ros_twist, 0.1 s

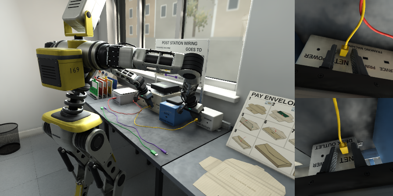R 443 -483 816, 47 -19 -86, 39 92 0, 33. L 495 -135 816, 44 -20 -88, 41 91 0, 33. Base. Camera -534 -700 1248, 82 47 -31, 50 -86 2

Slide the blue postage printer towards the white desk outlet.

right_twist: {linear: {x: -0.013, y: 0.013, z: 0.019}, angular: {x: 0.00, y: 0.00, z: 0.00}}
right_gripper: {position: 0.033}
left_twist: {linear: {x: -0.027, y: 0.013, z: 0.049}, angular: {x: 0.00, y: 0.00, z: 0.00}}
left_gripper: {position: 0.033}
cmd_vel: {linear: {x: 0.000, y: 0.000}, angular: {z: 0.00}}
